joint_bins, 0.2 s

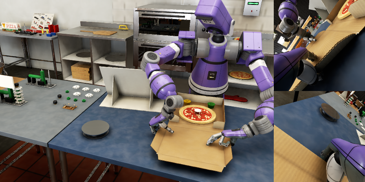R joints 109 41 -113 83 74 -86 146, 519 -288 831, 0 18 -98, -15 -97 -18, 42, tips -19 -21 110, 19 34 112, 6 37 111, -10 41 65. L joints 71 23 -48 64 97 -63 -94, 568 32 831, 26 -31 -92, 21 94 -25, 54, tips 19 -49 119, 21 -117 119, 3 -119 123, -10 -40 66. Torso joints 443. Base. Camera 1591 -199 1570, -90 -17 -41, -20 98 1

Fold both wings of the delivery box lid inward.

129 132 128 129 127 128 125 136 128 128 128 128 138 133 127 136 134 128 128 128 128 129 129 127 129 126 126 99 128 128 128 128 129 129 129 132 129 128 128 128 128 128 128 128
